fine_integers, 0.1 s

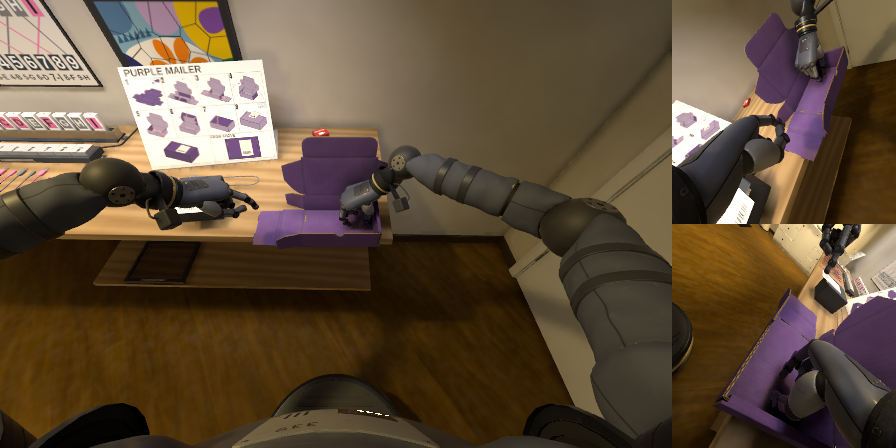R 554 -50 816, 1 -2 -100, 1 100 -2, 12, tips 16 25 123, 17 60 123, 6 45 63, -10 43 56, -22 42 51. L 480 242 919, 6 -5 -100, -75 66 -7, 0, tips 34 -82 94, 29 -110 121, 5 -40 64, -10 -38 59, -22 -37 55. Base. Head 0 52. Camera 121 -1 1362, 62 0 -79, 0 -100 0
55388,-5019,81586,94,31312,-297,1247,1623,2515,12315,1662,6022,12277,642,4502,6271,-1004,4330,5566,-2187,4182,5074,48041,24174,91851,-12844,28317,-1064,0,3369,-8214,9426,2899,-11015,12110,536,-3985,6449,-955,-3775,5860,-2226,-3682,5509,0,0,0,12,9080

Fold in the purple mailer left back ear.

55204,-4779,79972,32,31406,-13,1310,1518,2509,12368,1557,6878,12434,642,4452,6721,-1004,4229,5966,-2137,4082,5424,50921,24197,90098,-13324,28885,-1601,0,3249,-7819,9479,2897,-11074,12111,533,-3977,6406,-957,-3778,5847,-2211,-3727,5396,0,0,0,-10,9076
